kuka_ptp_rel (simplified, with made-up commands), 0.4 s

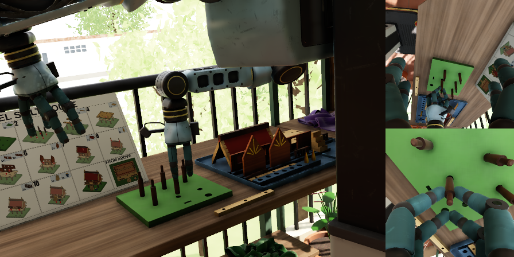R joints 44 17 -75 92 47 -90 109, 395 -9 81, -1 0 -100, 76 -65 -1, 7, tips 19 -12 130, 19 12 131, -19 5 128, -19 -6 128. L joints 47 71 -47 115 88 -88 -137, 423 277 258, 2 -21 -98, 100 7 0, 112, tips 19 66 131, 19 -66 131, -19 -66 131, -19 66 131. Torso joints 798. Base. Camera -298 556 398, 73 -65 -23, -68 -73 -11

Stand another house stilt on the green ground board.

R: PTP_REL {A1 -0.13, A2 -0.30, A3 -0.65, A4 -0.31, A5 -0.87, A6 0.19, A7 0.42}
R: GRIP(0.0)
L: GRIP(111.1)
